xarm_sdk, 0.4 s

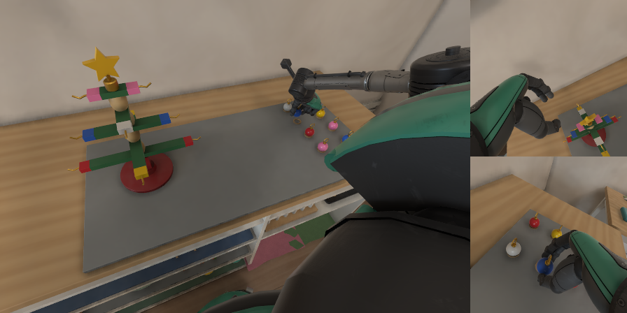R 438 -686 71, 28 -7 -96, -24 -97 0, 27, tips 14 23 124, 24 65 126, 6 65 125, -10 42 58, -22 41 53. L 588 -70 576, -5 -21 -98, -96 29 -1, 42, tips 15 -18 124, 24 -75 125, 6 -76 125, -10 -40 66, -21 -39 60. Base. Head -40 46. Camera 97 -53 576, 47 -45 -76, -64 -76 5
right.set_servo_cartesian([438.3, -686.2, 70.9, 179.9, -17.0, -13.8])
right.set_gripper_position(242)
right.move_thumb(14.4, 22.8, 124.4)
right.move_index(23.9, 65.1, 125.6)
right.move_middle(6.2, 65.3, 125.1)
right.move_ring(-10.0, 41.7, 58.3)
right.move_little(-21.6, 41.2, 52.9)
left.set_servo_cartesian([588.1, -69.6, 576.4, -179.5, -12.3, -106.8])
left.set_gripper_position(373)
left.move_thumb(14.9, -18.3, 124.3)
left.move_index(23.7, -75.1, 125.4)
left.move_middle(6.4, -75.8, 125.1)
left.move_ring(-9.6, -40.1, 66.1)
left.move_little(-21.1, -38.9, 59.7)
base.move(0.0, 0.0, 0.0)
head.move(-40.1, 45.7)

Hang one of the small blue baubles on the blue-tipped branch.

right.set_servo_cartesian([458.8, -585.6, 104.9, 180.0, -16.6, 7.7])
right.set_gripper_position(113)
right.move_thumb(16.4, 31.8, 122.4)
right.move_index(23.0, 59.6, 124.1)
right.move_middle(6.1, 62.5, 124.2)
right.move_ring(-9.9, 42.6, 57.4)
right.move_little(-21.6, 41.1, 52.0)
left.set_servo_cartesian([588.0, -69.2, 576.4, -179.4, -12.4, -106.8])
left.set_gripper_position(371)
left.move_thumb(15.0, -18.6, 124.3)
left.move_index(23.7, -75.2, 125.3)
left.move_middle(6.4, -75.8, 125.0)
left.move_ring(-9.9, -40.4, 65.4)
left.move_little(-20.8, -38.9, 59.7)
base.move(0.1, 0.0, 0.0)
